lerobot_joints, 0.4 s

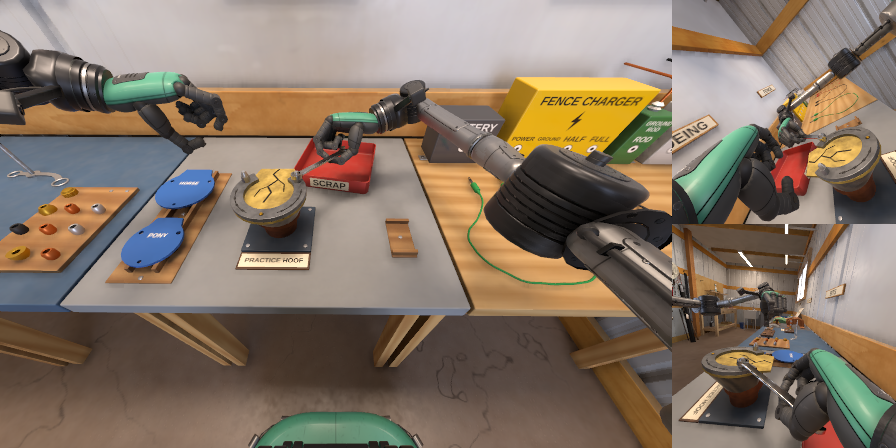R joints 96 8 -76 26 146 -88 -54, 605 24 110, -50 48 -72, 25 88 41, 0, tips 17 39 107, 20 48 108, 7 45 63, -9 44 54, -22 42 51. L joints 84 68 -57 93 139 -61 -58, 554 207 187, 17 -50 -85, -26 81 -53, 16, tips 17 -25 107, 17 -69 108, 6 -43 74, -10 -40 66, -21 -39 60. Torso joints 169. Base. Head 0 34. Camera 185 1 370, 68 0 -73, 0 -100 0
{"right_j1.pos": 95.7, "right_j2.pos": 7.8, "right_j3.pos": -75.6, "right_j4.pos": 25.9, "right_j5.pos": 145.7, "right_j6.pos": -87.7, "right_j7.pos": -53.7, "right_grip.pos": 0, "right_thumb_x.pos": 16.5, "right_thumb_y.pos": 39.0, "right_thumb_z.pos": 107.4, "right_index_x.pos": 19.5, "right_index_y.pos": 48.3, "right_index_z.pos": 108.4, "right_middle_x.pos": 6.6, "right_middle_y.pos": 45.1, "right_middle_z.pos": 62.6, "right_ring_x.pos": -9.5, "right_ring_y.pos": 43.8, "right_ring_z.pos": 54.5, "right_little_x.pos": -21.6, "right_little_y.pos": 41.8, "right_little_z.pos": 51.1, "left_j1.pos": 84.4, "left_j2.pos": 68.4, "left_j3.pos": -57.4, "left_j4.pos": 92.8, "left_j5.pos": 138.6, "left_j6.pos": -61.4, "left_j7.pos": -57.7, "left_grip.pos": 16, "left_thumb_x.pos": 17.3, "left_thumb_y.pos": -25.2, "left_thumb_z.pos": 106.6, "left_index_x.pos": 17.1, "left_index_y.pos": -68.7, "left_index_z.pos": 107.6, "left_middle_x.pos": 6.4, "left_middle_y.pos": -43.4, "left_middle_z.pos": 74.2, "left_ring_x.pos": -9.9, "left_ring_y.pos": -40.3, "left_ring_z.pos": 66.1, "left_little_x.pos": -21.4, "left_little_y.pos": -39.1, "left_little_z.pos": 59.7, "t1.pos": 169.2, "forward.pos": 0.0, "left.pos": 0.0, "turn_left.pos": 0.0, "pan.pos": -0.1, "tilt.pos": 34.4}

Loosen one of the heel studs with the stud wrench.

{"right_j1.pos": 96.2, "right_j2.pos": 10.1, "right_j3.pos": -76.4, "right_j4.pos": 30.6, "right_j5.pos": 144.3, "right_j6.pos": -85.9, "right_j7.pos": -53.2, "right_grip.pos": 0, "right_thumb_x.pos": 20.6, "right_thumb_y.pos": 59.3, "right_thumb_z.pos": 93.2, "right_index_x.pos": 23.5, "right_index_y.pos": 32.2, "right_index_z.pos": 93.8, "right_middle_x.pos": 6.6, "right_middle_y.pos": 45.1, "right_middle_z.pos": 62.7, "right_ring_x.pos": -10.0, "right_ring_y.pos": 43.5, "right_ring_z.pos": 55.3, "right_little_x.pos": -21.1, "right_little_y.pos": 41.9, "right_little_z.pos": 51.3, "left_j1.pos": 84.4, "left_j2.pos": 68.5, "left_j3.pos": -57.4, "left_j4.pos": 93.1, "left_j5.pos": 138.6, "left_j6.pos": -61.2, "left_j7.pos": -57.7, "left_grip.pos": 17, "left_thumb_x.pos": 17.6, "left_thumb_y.pos": -25.4, "left_thumb_z.pos": 106.6, "left_index_x.pos": 17.0, "left_index_y.pos": -68.8, "left_index_z.pos": 107.7, "left_middle_x.pos": 5.7, "left_middle_y.pos": -43.5, "left_middle_z.pos": 74.1, "left_ring_x.pos": -10.0, "left_ring_y.pos": -39.6, "left_ring_z.pos": 65.8, "left_little_x.pos": -20.7, "left_little_y.pos": -38.7, "left_little_z.pos": 59.4, "t1.pos": 169.4, "forward.pos": -0.2, "left.pos": -0.3, "turn_left.pos": 0.0, "pan.pos": 0.0, "tilt.pos": 34.4}
